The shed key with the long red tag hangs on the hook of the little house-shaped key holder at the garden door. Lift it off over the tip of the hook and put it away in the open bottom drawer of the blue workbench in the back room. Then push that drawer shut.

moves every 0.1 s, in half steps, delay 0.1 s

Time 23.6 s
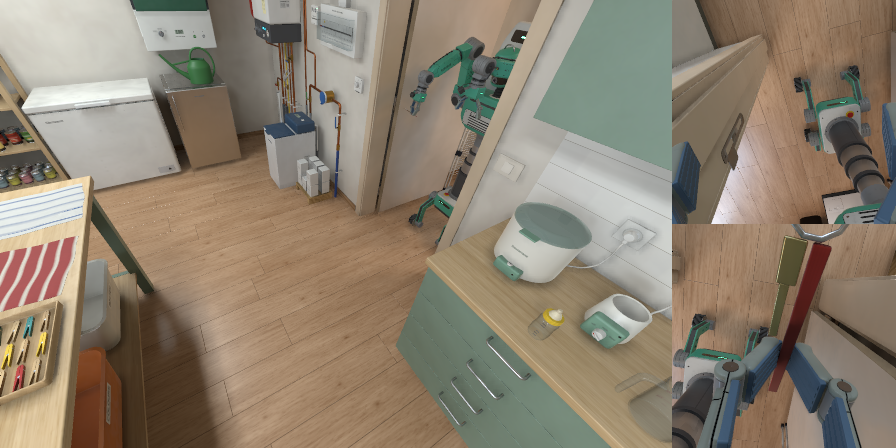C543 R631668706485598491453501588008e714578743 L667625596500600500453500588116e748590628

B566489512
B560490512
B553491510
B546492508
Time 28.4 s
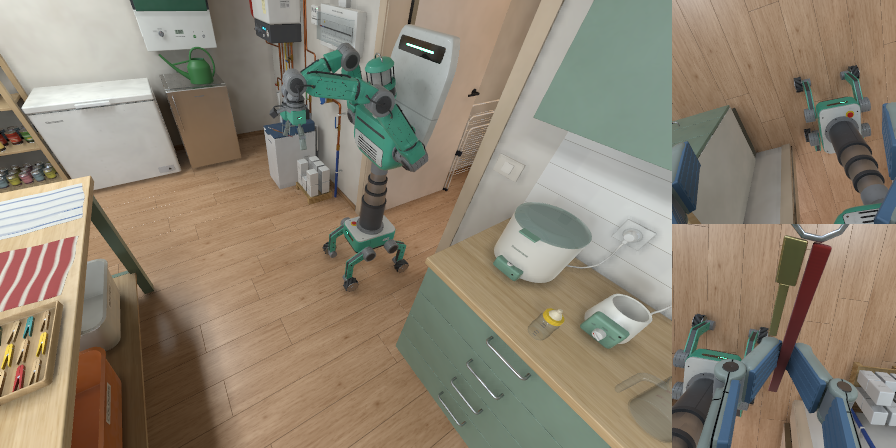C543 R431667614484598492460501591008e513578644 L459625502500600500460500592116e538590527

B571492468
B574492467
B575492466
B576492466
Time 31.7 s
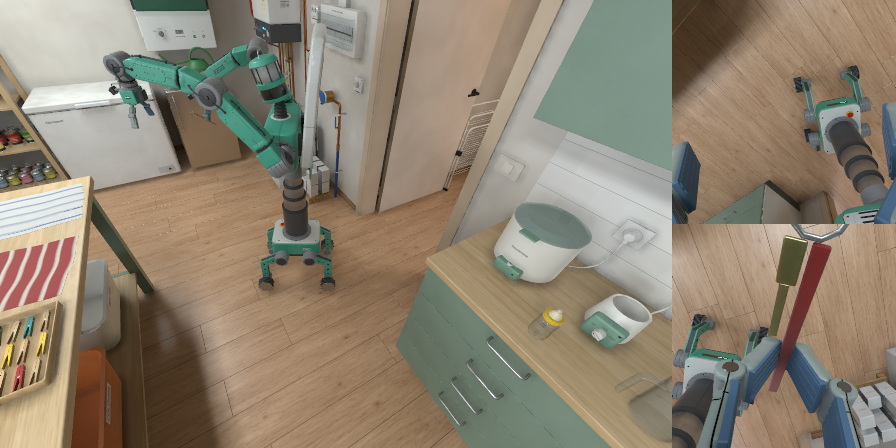C543 R319667649482598499498500600008e408578645 L302625535500600500498500600116e387590527

B544494478
B550493474
B556493470
B561492468
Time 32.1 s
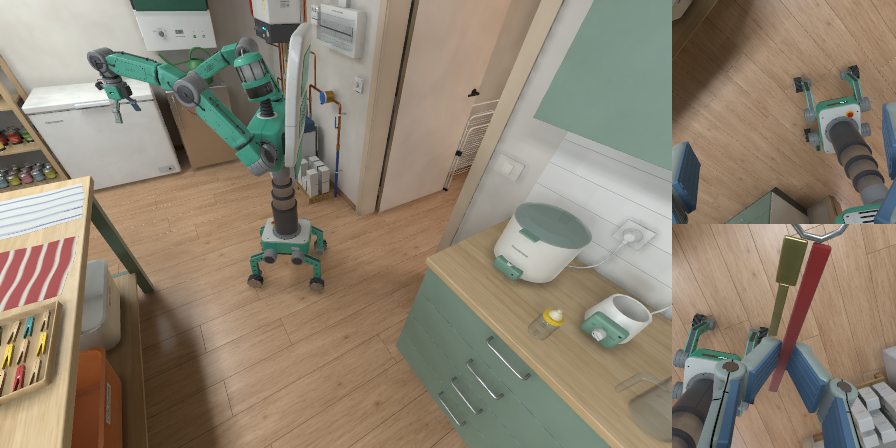C543 R302667662482598500506501600008e389578651 L277625549500600500506500600116e358590535

B565492466
B569491464
B572490462
B574489461
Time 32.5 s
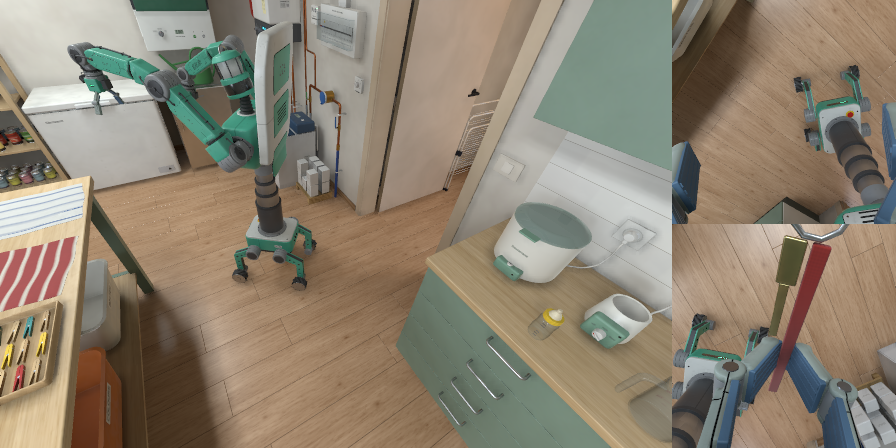C543 R282667679482598502516500599008e367578660 L245625570500600500516500599116e325590548

B575489460
B576489460
B576490461
B575490461
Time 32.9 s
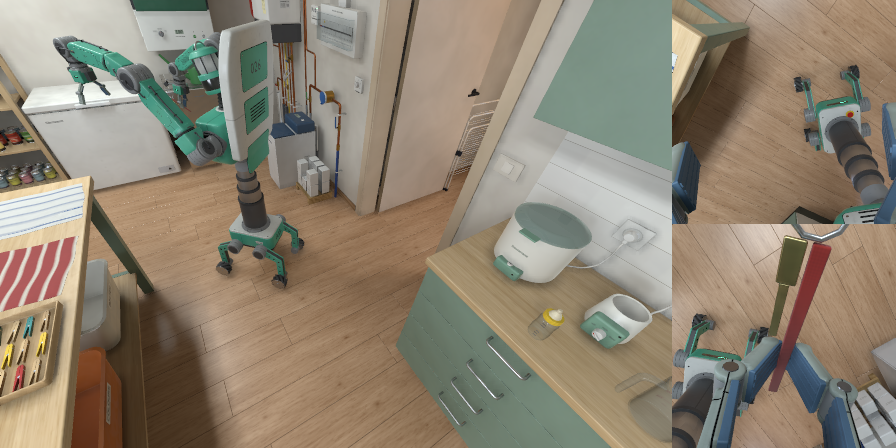C543 R264668699483598504525501597008e350578670 L217625594500600500526500597116e299590562

B573490462
B570490463
B566491465
B561492467
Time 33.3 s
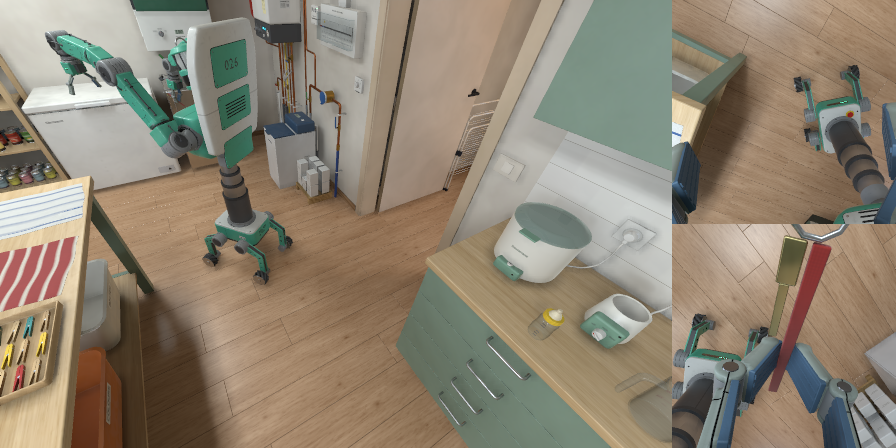C543 R245668725483598506537501593008e325578687 L185625626500600500537500593116e259590587

B557493470
B552494473
B546494476
B539495480
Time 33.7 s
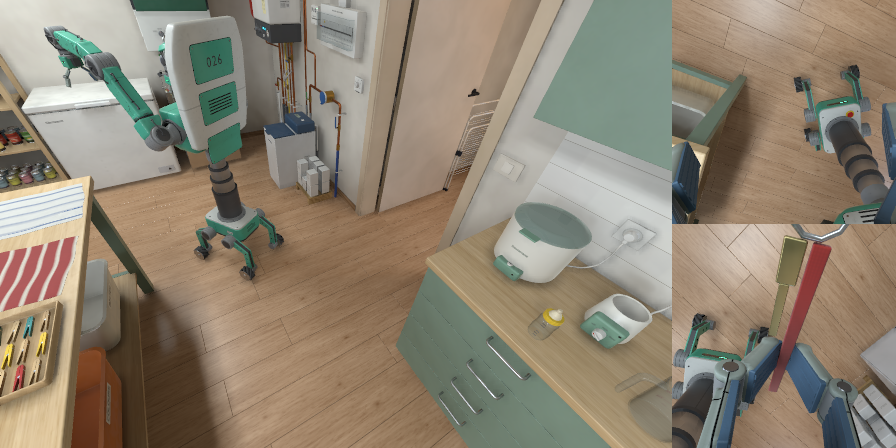C543 R236668741484598507543501590008e313578696 L169625647500600500543500590116e242590600

B531496484
B524497487
B516498491
B509499495
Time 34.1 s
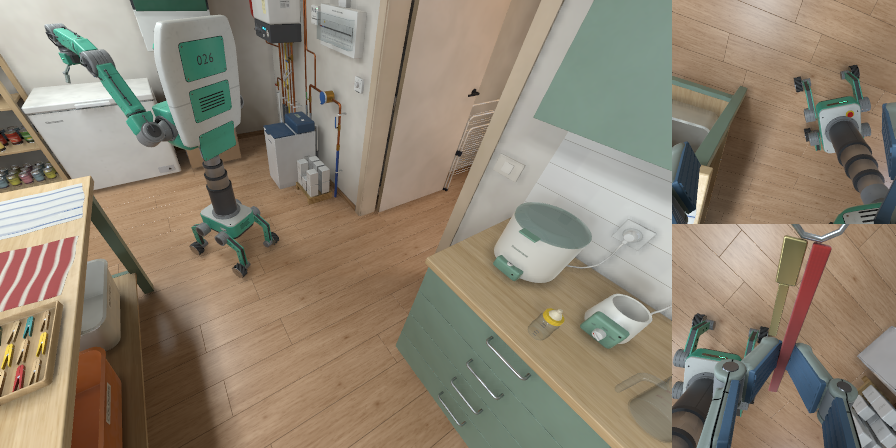C543 R230668752484598508547501588008e304578705 L159625662500600500548500588116e227590613

B504500500
B506500505
B512500510
B519499515
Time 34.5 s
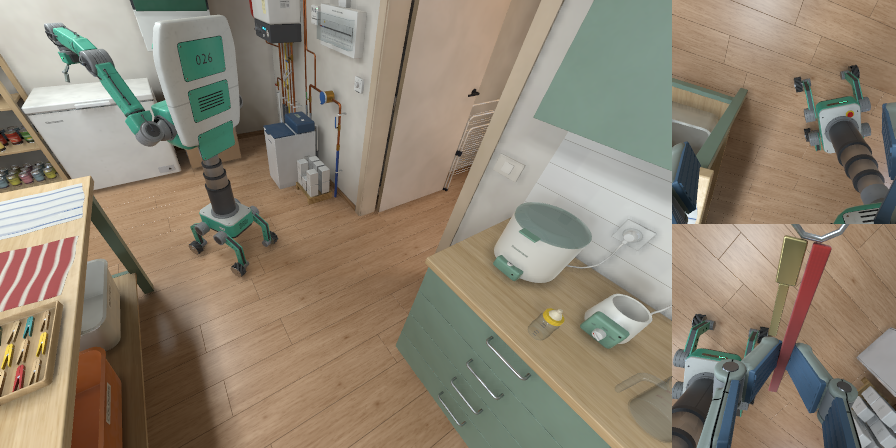C543 R227667753483598508546501589008e301578707 L157624661500600500547500588116e225590614

B525499519
B532499524
B538499529
B544499534
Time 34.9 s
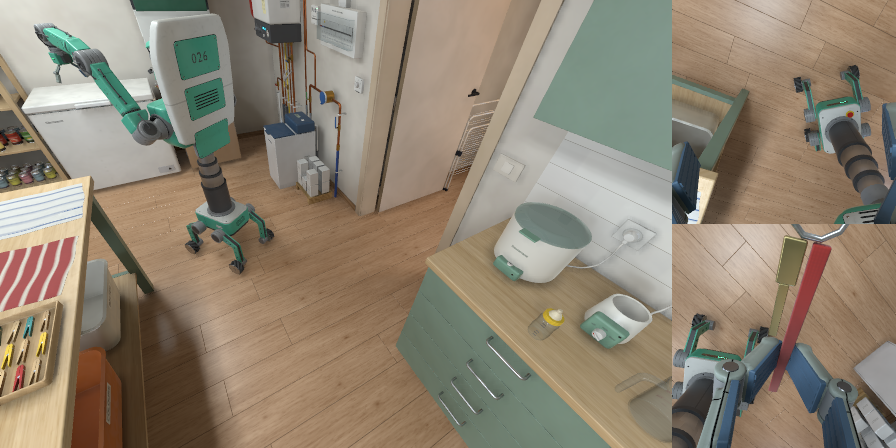C543 R209667753483598507541501591008e286578712 L145624657500600500541500591116e216590615

B549499537
B554499541
B558500544
B563500548
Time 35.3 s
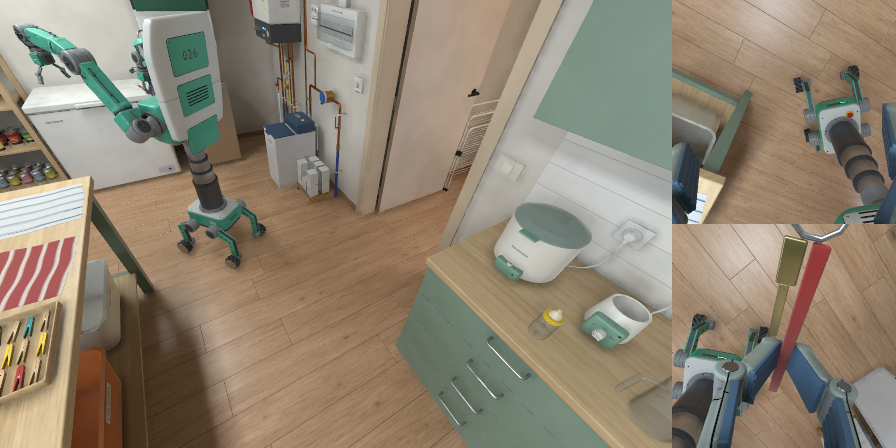C543 R178668751483598505530501595008e259578718 L125625648500600500530500595116e201590614

B567500551
B570499553
B573500555
B575500557
